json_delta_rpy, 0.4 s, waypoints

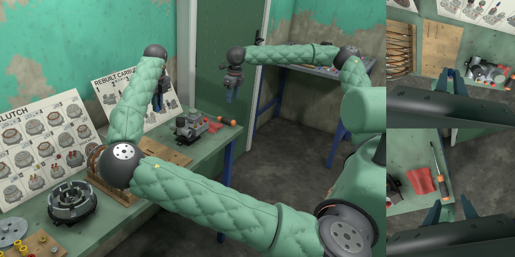R 732 -369 972, 0 0 -100, -2 -100 0, 46. L 832 38 1049, 0 0 -100, -3 -100 0, 14. Base. Camera 49 835 1626, 52 -68 -52, -79 -61 2

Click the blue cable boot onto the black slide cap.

{"right": {"position": {"x": 0.0, "y": 0.0, "z": 0.2}}, "left": {"position": {"x": -22.3, "y": -92.7, "z": -0.8}, "rotation": {"roll": -0.3, "pitch": 0.0, "yaw": 0.0}, "grip": 0.00}}
